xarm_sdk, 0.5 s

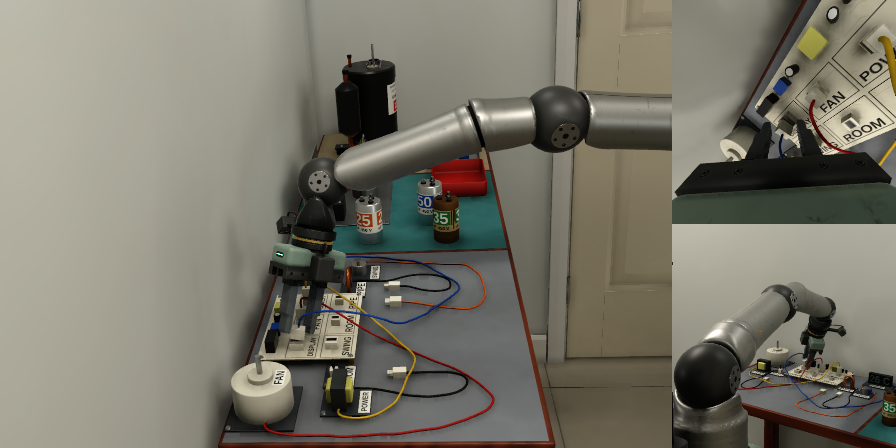R 805 221 50, 22 37 -90, -68 -60 -41, 36. Camera 590 1291 700, 12 -91 -41, -99 -9 -8
arm.set_servo_cartesian([805.1, 220.6, 49.7, -155.4, 7.1, -45.2])
arm.set_gripper_position(276)

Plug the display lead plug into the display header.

arm.set_servo_cartesian([804.4, 225.0, 49.8, -167.4, -26.0, -17.6])
arm.set_gripper_position(245)
